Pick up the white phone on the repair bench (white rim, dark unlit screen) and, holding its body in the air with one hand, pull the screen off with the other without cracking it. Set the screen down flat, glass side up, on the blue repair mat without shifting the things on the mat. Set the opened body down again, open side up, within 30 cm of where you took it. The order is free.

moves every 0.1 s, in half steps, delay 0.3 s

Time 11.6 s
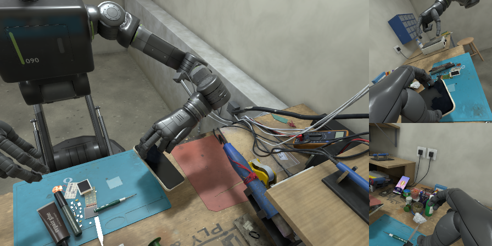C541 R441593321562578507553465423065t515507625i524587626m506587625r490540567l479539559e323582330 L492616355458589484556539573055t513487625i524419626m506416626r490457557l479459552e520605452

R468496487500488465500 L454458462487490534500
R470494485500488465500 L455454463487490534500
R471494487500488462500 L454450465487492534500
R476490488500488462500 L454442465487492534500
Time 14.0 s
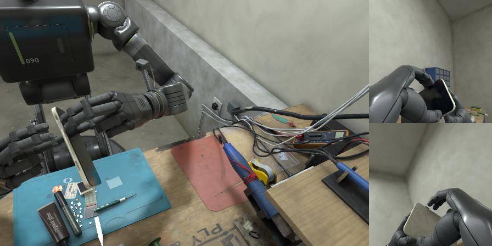C541 R452579325585469542504423437066t515507625i524587626m506587625r490540566l479539559e340625344 L461576330416531455495578562054t513487625i524419626m506416626r490457556l478459551e507618433

hold
hold
R497496503
hold
R497496503
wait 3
R504496504
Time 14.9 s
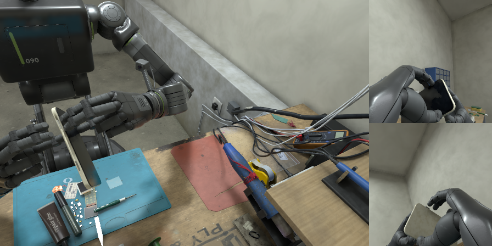C541 R452579325585470542504423437066t515507625i524587626m506587625r490540566l479539559e339625344 L461576330416531455495578562054t513487625i524419626m506416626r490457556l478459551e507618433

R510492507e511494494
R513492507e513492493
R510492507499502499500e510492493
R509494505
R506494505
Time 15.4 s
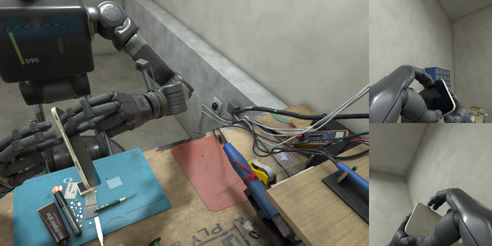C541 R453578326585469542504423437066t515507625i524587626m506587625r490540566l479539559e340624344 L461576330416531455495578562054t513487625i524419626m506416626r490457556l478459551e507618433

hold
hold
hold
Rt500505500i500496500m500495500
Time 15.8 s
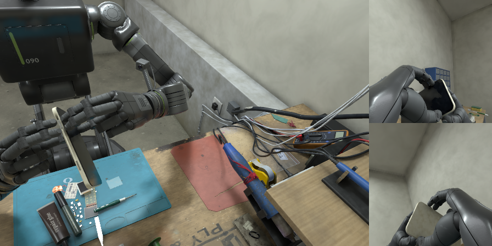C541 R455578327586469541503422437066t515506624i524587626m506587625r490540566l479539559e342623343 L462575330416531455495578562054t513487625i524419626m506416626r490457556l478459551e508618433

hold
Ri500496500m500495500
Rt500505500i500495500m500495500
Rt500505500m501500500
Ri500495500
Rt500505500
Rt500501500i500499500m500499500
Rt501516499i499492499m499492499r500500499l500500499
Rt502531494i498484498m499484497r500500497l500500497
Rt503542489i498478496m499479495
Rr500500497
Rt504541489i498479496r500500497l501501498
Rt504538491i499481497m499481496l501501498
Rt503531494i499484498m499484497r500500497l501501498
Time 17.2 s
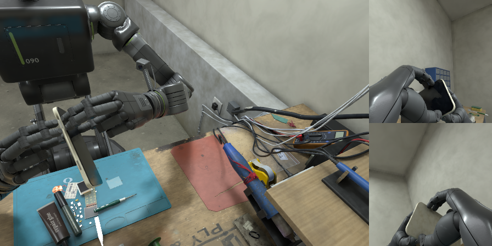C541 R455578326586469541503422437057t515511625i524581626m506584625r490540563l478539557e342623343 L462575330416531455495578562054t513487625i524419626m507416626r490457556l478459551e508618433

Rt502524496i499488499m500488498r500500497l500500498
Rt502517498i499491499m500491498l500500498
Rt501513499i500494500m500493499r500501498l500500498
Rt501511499i500494499m500494499l500501498
Rt501516498i499492499m499492498
Rt502525496i499488498m499488497r499501499
Rt503537491i498482497m499482496
Rt504541489i498479496m499479495r499501499
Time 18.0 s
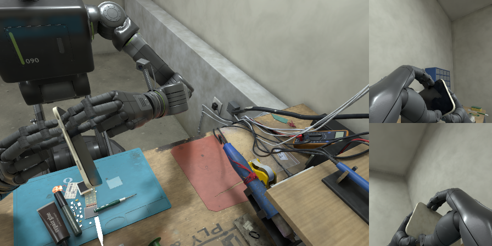C541 R455578326586469541503423437057t515511625i524581626m507584625r491541558l479541552e342623343 L462575330416531455495578562054t513487625i524419626m507416626r490457556l478459551e508618433

Rt504542488r500502499
hold
R502498504
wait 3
R500498503 L496498502
R499498501 L497498503
L500496503
R496498502
L502494504
R494500500 L504494504
R493500499 L509494505
R489502495 L512492508
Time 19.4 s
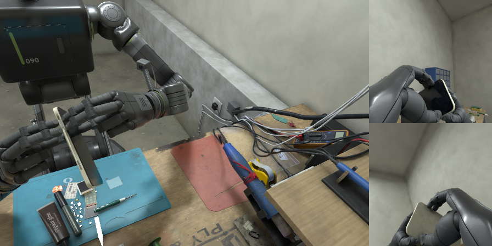C541 R455578327586469541503422437057t514512625i523581625m506585625r490543556l478541551e342623343 L462575330416531455495578562054t513487625i524419626m507416626r490457556l478459551e508618433

R487500496 L510494510
R486502495 L514492511
R484502496 L519490512
R489500498 L512492508
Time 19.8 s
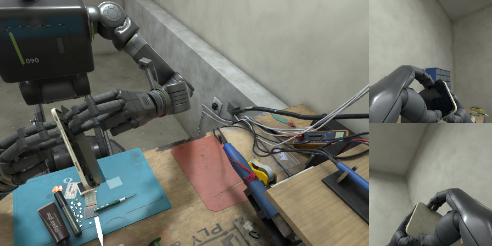C541 R454578326586469541503423437057t514512625i523581625m506585625r490543556l478541551e341623343 L464575331416531455495578562054t513487625i524419626m507416626r490457556l478459551e508618434

hold
hold
hold
L516498518503504491500t505466491i499515497m499518495
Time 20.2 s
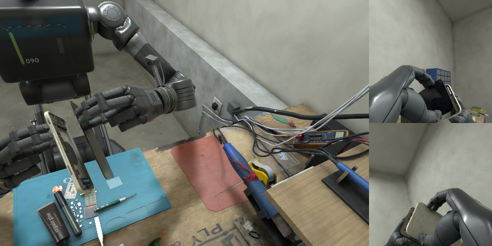C541 R451579325586469541503422437057t514512625i523581625m506585625r490543556l478541551e339623343 L467574333416531455495578562054t513487625i524419626m507416626r490457556l478459551e509618435

L532502533504506481500t504469493i499513498m499516496
L537514546506508473500t504472494i499512499m499515497
L528532551508512469500t504473495i499511499m499514497
L520540552507514466500t504475495i499510499m499513497
